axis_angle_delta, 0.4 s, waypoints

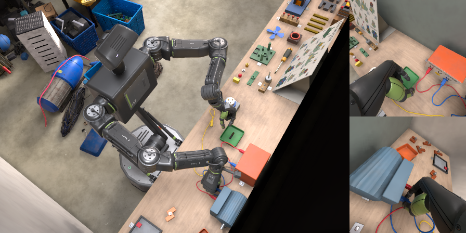R 617 -145 62, 14 17 -98, -7 -98 -18, 0, tips 14 37 124, 16 58 125, 7 45 63, -10 43 56, -22 42 51. L 521 111 188, 19 -46 -87, -45 -82 34, 11, tips 15 -29 125, 15 -66 125, 6 -43 74, -10 -40 66, -21 -39 60. Base. Camera 794 -501 1492, -34 35 -87, 83 55 -10

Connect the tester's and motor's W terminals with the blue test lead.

right position: 1.2 0.3 0.2; rotation: 0.25 -0.95 0.18 0.5; gripper: 0.1; thumb: 0.6 3.1 -1.5; index: 0.7 -3.3 -1.8; middle: 0.0 0.0 0.0; ring: 0.0 0.0 0.0; little: 0.1 -0.1 0.0
left gripper: 1.1; thumb: 0.0 0.1 -0.1; index: 0.0 0.0 0.0; middle: 0.0 0.0 0.0; ring: 0.0 0.0 0.0; little: -0.1 0.0 -0.1
base: 0.0 0.0 0.0
